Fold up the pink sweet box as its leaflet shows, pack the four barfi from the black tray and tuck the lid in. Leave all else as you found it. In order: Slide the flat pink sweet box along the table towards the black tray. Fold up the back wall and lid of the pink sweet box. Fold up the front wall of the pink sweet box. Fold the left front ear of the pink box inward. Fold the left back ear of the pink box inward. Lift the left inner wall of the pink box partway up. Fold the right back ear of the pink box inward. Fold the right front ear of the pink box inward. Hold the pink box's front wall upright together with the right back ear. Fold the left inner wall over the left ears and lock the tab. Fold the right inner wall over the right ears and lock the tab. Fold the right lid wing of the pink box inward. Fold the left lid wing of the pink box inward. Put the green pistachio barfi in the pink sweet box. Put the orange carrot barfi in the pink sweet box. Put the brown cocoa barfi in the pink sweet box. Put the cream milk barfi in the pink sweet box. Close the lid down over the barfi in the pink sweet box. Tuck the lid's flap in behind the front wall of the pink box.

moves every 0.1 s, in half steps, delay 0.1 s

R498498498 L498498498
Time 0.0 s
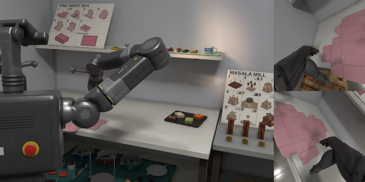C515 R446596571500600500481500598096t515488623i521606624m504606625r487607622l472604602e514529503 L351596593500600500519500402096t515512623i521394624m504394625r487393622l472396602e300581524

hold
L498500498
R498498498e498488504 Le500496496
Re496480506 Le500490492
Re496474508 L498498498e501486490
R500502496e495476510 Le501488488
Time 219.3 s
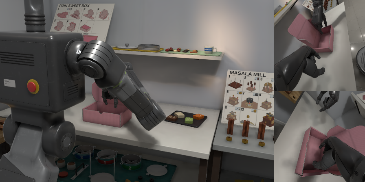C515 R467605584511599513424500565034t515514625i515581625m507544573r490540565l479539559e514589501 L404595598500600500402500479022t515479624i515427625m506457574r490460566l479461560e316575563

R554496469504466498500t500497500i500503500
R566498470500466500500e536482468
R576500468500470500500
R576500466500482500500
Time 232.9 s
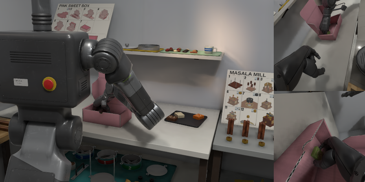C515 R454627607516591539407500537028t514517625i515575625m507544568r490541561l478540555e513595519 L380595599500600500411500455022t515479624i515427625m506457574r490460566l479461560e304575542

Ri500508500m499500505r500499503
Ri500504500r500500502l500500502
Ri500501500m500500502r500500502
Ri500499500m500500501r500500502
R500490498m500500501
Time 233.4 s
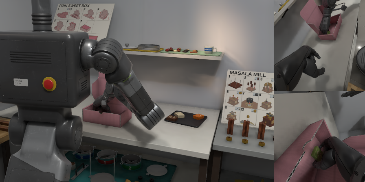C515 R454627607516591539407500537037t514511625i515583625m506544573r490541565l478540558e513595519 L380595599500600500411500455022t515479624i515427625m506457574r490460566l479461560e304575542

R500476498l501499501
R497452482498500502500t500501500
R493430454492500504500
R504420432488500505500
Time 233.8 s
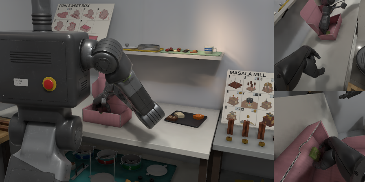C515 R454623606516591539407500537037t515511625i515582625m506544574r490540566l479539559e514594520 L380595599500600500411500455022t515479624i515427625m506457574r490460566l479461560e304575542

R530424422484500507500
R558440423482500507500
R578462432484500505500
R592482439488500503500
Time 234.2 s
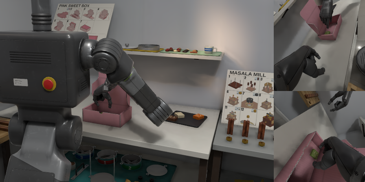C515 R458608591512595530407500537036t515512625i515582625m506544574r490540566l479539559e522590516 L380595599500600500411500455022t515479624i515427625m506457574r490460566l479461560e304575542

R601490444490500503500e571456418
R607494450e565450414
R613498458496500502500
R614500474500502500500
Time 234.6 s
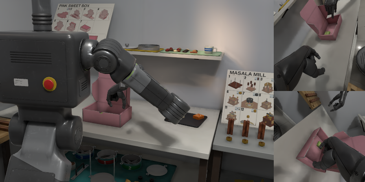C515 R478606579509597523407500537036t515512625i515582625m506544574r490540566l479539559e537580500 L380595598500600500411500455022t515479624i515427625m506457574r490460566l479461560e304575542

R616500495502506498500
R615502513504510496500
R613504522506512496500
R611506526506514496500
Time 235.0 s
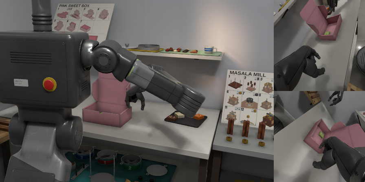C515 R501606577511596525408500540036t515512625i515582625m506544574r490540566l479539559e545568487 L380595598500600500411500455022t515479624i515427625m506457574r490460566l479461560e304575542

R606508530508516494500
R604510530508516494500
R603510526508514494500
R605510520506514494500
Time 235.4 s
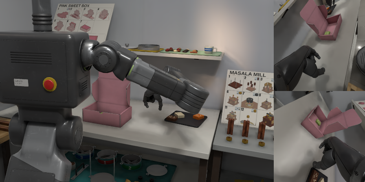C515 R523607583516595528413500549036t515512625i515582625m506544574r490540566l479539559e547565484 L380595598500600500411500455022t515479624i515427625m506457574r490460566l479461560e304575542

R609510514506514494500
R612510506506512494500
R616510501506512494500
R614510500506512492500
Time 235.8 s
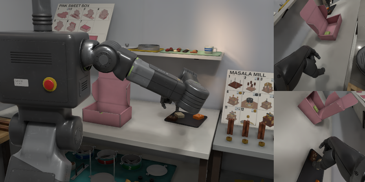C515 R546610586521593531418500557036t515512625i515582625m506544574r490540566l479539559e547565484 L380595598500600500411500455022t515479624i515427625m506457574r490460566l479461560e304575542

R608510502506512492500
R596512509506512494500
R583514519506512494500
R566516534506512492500
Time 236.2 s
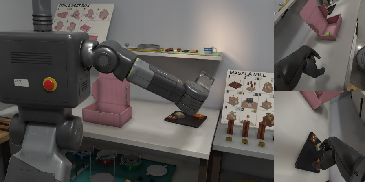C515 R569612587527590534423500564036t515512625i515582625m506544574r490540566l479539559e546566487 L380595598500600500411500455022t515479624i515427625m506457574r490460566l479461560e304575542

R551518551504514492500
R540524572506514492500
R537528592506514492500
R525524582504512494500
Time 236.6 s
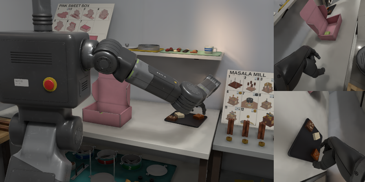C515 R582616596534587534429500571036t515512625i515582625m506544574r490540566l479539559e544570500 L380595598500600500411500455022t515479624i515427625m506457574r490460566l479461560e304575542

R511510549
hold
hold
hold
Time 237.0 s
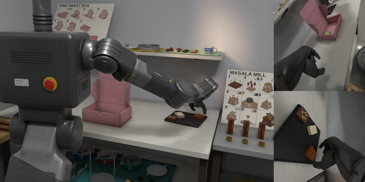C515 R585620607538586534433500574036t515512625i515582625m506544574r490540566l479539559e540570514 L380596599500600500411500455022t515479624i515427625m506457574r490460566l479461560e304575543

hold
hold
hold
R496496500
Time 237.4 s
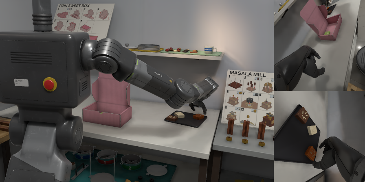C515 R585620607538586534433500574036t515512625i515582625m506544574r490540566l479539559e540570514 L380595598500600500411500455022t515479624i515427625m506457574r490460566l479461560e304575542

R496496500
hold
hold
R496510500
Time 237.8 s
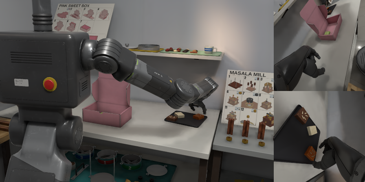C515 R585620607538586534433500574036t515512625i515582625m506544574r490540566l479539559e540570514 L380595599500600500411500455022t515479624i515427625m506457574r490460566l479461560e304575542

R494524498
R494532498500502498500
R496528498
R496516498
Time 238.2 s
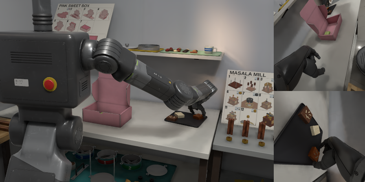C515 R584625607539586534434501575036t515512625i515582625m506544574r490540566l479539559e539572514 L380595599500600500411500455022t515479624i515427625m506457574r490460566l479461560e304575542

hold
R498498500
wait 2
Rt500504500i500495500
hold
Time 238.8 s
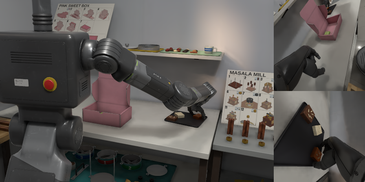C515 R584627607539586534434501575036t515512625i515582625m506544574r490540566l479539559e538573514 L380595599500600500411500455022t515479624i515427625m506457574r490460566l479461560e304575542

Rt500504500i500495500
Rt500504500i500495500
Rt500504500i500495500
Rt500504500i500495500
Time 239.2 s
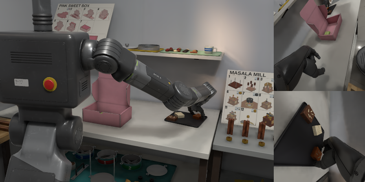C515 R584627607539586534434501575028t515517625i515575626m506544574r490540566l479539559e538573514 L380595599500600500411500455022t515479624i515427625m506457574r490460566l479461560e304575542

Rt500505500i500494500
Rt500505500i500494500
Rt500502499i500498499
Rt501506498i501494498m500500498r500500498l500500499
Rm500500497r500500497l500500497
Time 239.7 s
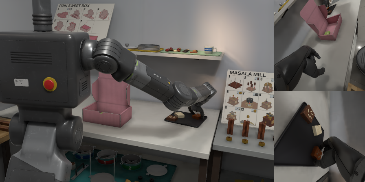C515 R584627607539586534434501575023t515520625i515572626m506543574r490540566l479539559e538573514 L380595599500600500411500455022t515479624i515427625m506457574r490460566l479461560e304575542

Rt500507499m500500497
Rm500500497r500500497l501500497
Rm500500497r500500497
Rm500500497l500501498
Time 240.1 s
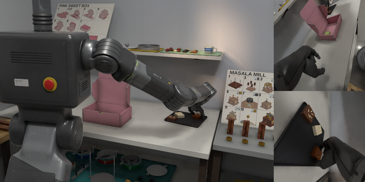C515 R584627607539586534434501575022t515520624i515571625m506544570r490540562l479539556e538573514 L380595599500600500411500455022t515479624i515427625m506457574r490460566l479461560e304575542

R498492498
R498470498m500501498r500501498l500501499
R498448498
R488446495500500502500
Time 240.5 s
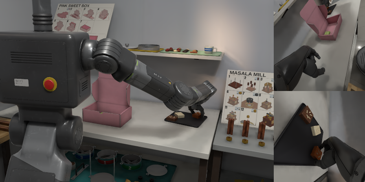C515 R584623607539586534434501575023t515520624i515571625m506544567r490541560l479540554e539572513 L380595599500600500411500455022t515479624i515427625m506457574r490460566l479461560e304575542

R477458489498498502500
R459470482498494504500
R445472475498492504500
R428476468496488506500
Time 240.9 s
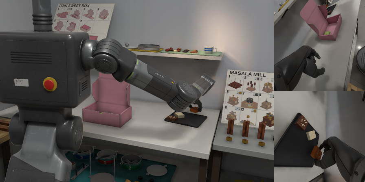C515 R578616605537587534432500573023t515520624i515571625m506545567r490541559l479540554e541571507 L380595599500600500411500455022t515479624i515427625m506457574r490460566l479461560e304575542

R414476461494486506500
R402478458494486506500
R396482456492484508500e515480441
R392484456492484508500e513478449
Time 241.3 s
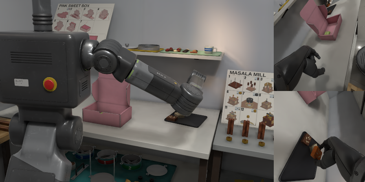C515 R560611597531589533425501567023t515520624i515571625m506545567r490541559l479540554e544570495 L380595598500600500411500455022t515479624i515427625m506457574r490460566l479461560e304575542

R390484456492484508500
R390486458492484508500
R394488460492484508500
R400486464492484508500
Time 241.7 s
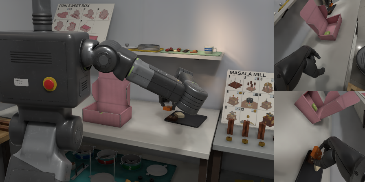C515 R538609588523592531418501558023t515520624i515571625m506545567r490541559l479540554e546566486 L380595598500600500411500455022t515479624i515427625m506457574r490460566l479461560e304575542

R402486468492484508500
R402488470492484506500
R398488470492484506500
R397490472492484506500
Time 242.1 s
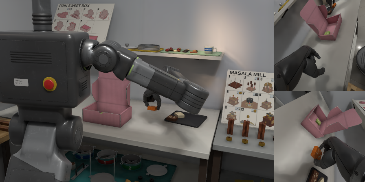C515 R518607581516595528412501548023t515520624i515571625m506545567r490541559l479540554e547565484 L380595598500600500411500455022t515479624i515427625m506457574r490460566l479461560e304575542

R395490478492486506500
R391494482492488504500
R386496490494490504500
R388498504498492502500
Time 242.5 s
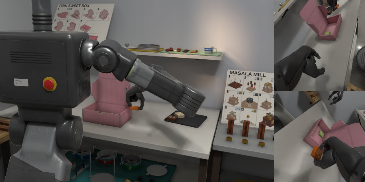C515 R496606576511597523408501540023t515520624i515571625m506545567r490541559l479540554e545569488 L380595598500600500411500455022t515479624i515427625m506457574r490460566l479461560e304575542

R391500520502494500500
R398502536510498497500
R409508545518500493500t501506499r499501500
R443524551527500491500
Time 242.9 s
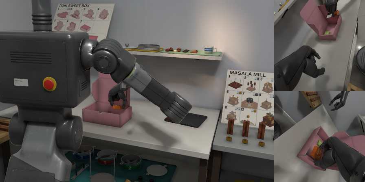C515 R474606581512596527407501537023t515520624i515571625m506545567r490541559l479540554e536580501 L380595598500600500411500455022t515479624i515427625m506457574r490460566l479461560e304575542

R477542553529500492500
R505560552525500491500
R513568553520500493500
R517564547514500495500
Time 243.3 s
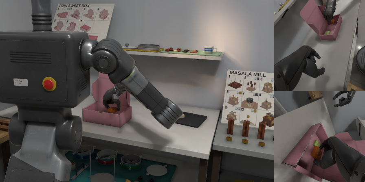C515 R470615593518588543407500537023t515520624i515571625m506545567r490542559l479540554e529588505 L380595598500600500411500455022t515479624i515427625m506457574r490460566l479461560e304575542

R514554537508500496500e482518499
R511540523e486514497
R504528508
R502512500
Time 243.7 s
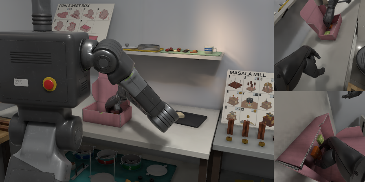C515 R472626600519586547407500537023t515520624i515571625m506545567r490542559l479540554e525592505 L380595599500600500411500455022t515479624i515427625m506457574r490460566l479461560e304575542

R502506496
hold
hold
hold
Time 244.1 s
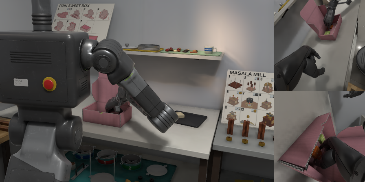C515 R472627600519586547407500537023t515520624i515571625m506545567r490542559l479540554e524592504 L380595598500600500411500455022t515479624i515427625m506457574r490460566l479461560e304575542

hold
hold
R502498500
hold
hold
R502498498
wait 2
Rt500503500i500497500
R500500500t499500500i500499500
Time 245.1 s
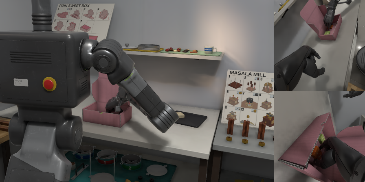C515 R472627600519586547407500537023t515520624i515571625m506545567r490542559l479540554e525592504 L380595598500600500411500455022t515479624i515427625m506457574r490460566l479461560e304575542

Rt500499500i500501500
Rt500498500i500502500
Rt500498500i500502500
Rt500497500i500503500
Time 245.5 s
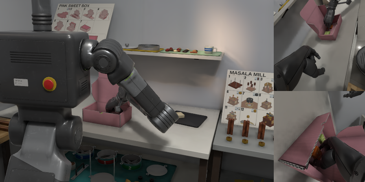C515 R472627600519586547407500537026t515518624i515573625m506545567r490542559l479540554e525592504 L380595599500600500411500455022t515479624i515427625m506457574r490460566l479461560e304575542

Rt500492500i500509500m500499503r500500502l500500502
Rt500489500i500512500m500499505r500500503l500500503
Rm500500505r500501503
Rm500500504r500500502
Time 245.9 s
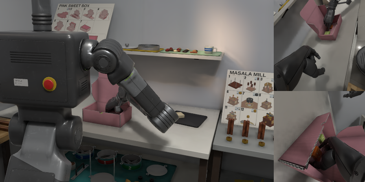C515 R472627600519586547407500537039t515509624i515584625m506544570r490542562l478540556e525592504 L380595598500600500411500455022t515479624i515427625m506457574r490460566l479461560e304575542

Rm500500503r500500502l500500502
hold
R500492498r500500502
R500478498r500499501l501499501
R497458484498500502500r500499501
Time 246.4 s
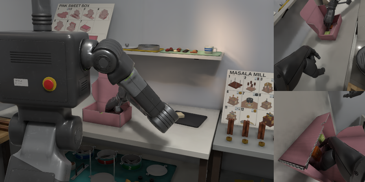C515 R472627600519586547407500537044t515506624i515586625m506544574r490542564l478540558e525592504 L380595598500600500411500455022t515479624i515427625m506457574r490460566l479461560e304575542

R490438459494500504500r500499501
R485422439486500505500
R488416433477500509500
R501430440469500512500
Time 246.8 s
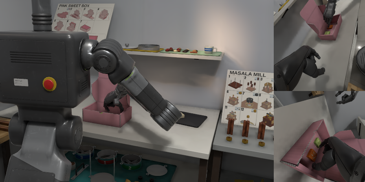C515 R470616593517588544407500537044t515506624i515586625m506544574r490540566l479539559e528589504 L380595599500600500411500455022t515479624i515427625m506457574r490460566l479461560e304575542

R521458451465500514500
R542482458463500514500
R564494460463500514500
R580496464471500510500e538462464
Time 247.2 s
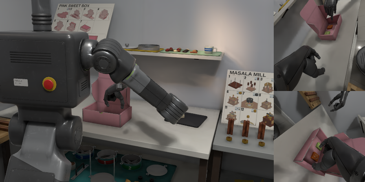C515 R473606581509597523407500537044t515506624i515586625m506544574r490540566l479539559e535582504 L380595598500600500411500455022t515479624i515427625m506457574r490460566l479461560e304575542

R594496469484502507500e537460450
R599498484
R606498500498504500500
R601502522498506498500
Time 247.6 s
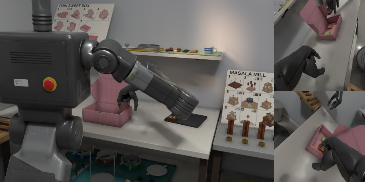C515 R491606574504599510407500538044t515506624i515586625m506544574r490540566l479539559e542573495 L380595598500600500411500455022t515479624i515427625m506457574r490460566l479461560e304576543

R592504543500508498500
R581508561500508500500
R576510570500510500500
R576516568500510498500
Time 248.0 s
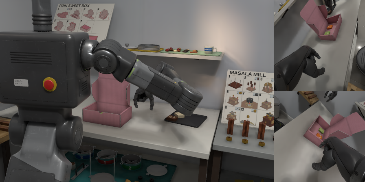C515 R510606582504599509409500542044t515506624i515586625m506544574r490540566l479539559e544570496 L380595598500600500411500455022t515479624i515427625m506457574r490460566l479461560e304576542

R581518559500510498500
R586526545500508498500
R590530535500508498500
R593538527500508498500
